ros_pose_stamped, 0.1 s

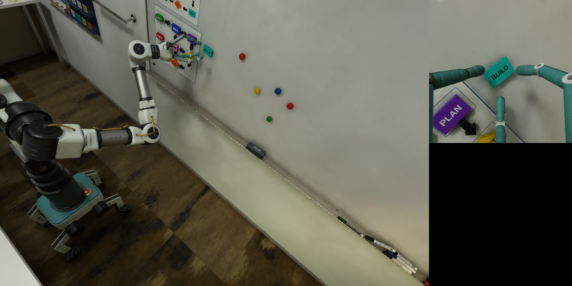R 800 -234 1231, 89 -45 -6, -23 -32 -92, 54, tips 0 -34 200, 29 17 200, -29 16 200. Base. Camera 22 -830 1819, 55 26 -79, 63 -76 19
pose: {position: {x: 0.7998, y: -0.2342, z: 1.2307}, orientation: {x: -0.499, y: 0.531, z: -0.642, w: 0.237}}
gripper: {position: 0.0539}
thumb: {thumb_x: 0.0000, thumb_y: -0.0337, thumb_z: 0.1998}
index: {index_x: 0.0286, index_y: 0.0165, index_z: 0.1995}
middle: {middle_x: -0.0290, middle_y: 0.0165, middle_z: 0.2000}
base: {forward: 0.0000, left: 0.0000, turn_left: 0.000}

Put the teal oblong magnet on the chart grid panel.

pose: {position: {x: 0.8186, y: -0.2438, z: 1.2295}, orientation: {x: -0.504, y: 0.521, z: -0.650, w: 0.229}}
thumb: {thumb_x: 0.0000, thumb_y: -0.0342, thumb_z: 0.1997}
index: {index_x: 0.0287, index_y: 0.0164, index_z: 0.1995}
middle: {middle_x: -0.0294, middle_y: 0.0168, middle_z: 0.2000}
base: {forward: 0.0000, left: -0.0001, turn_left: 0.000}
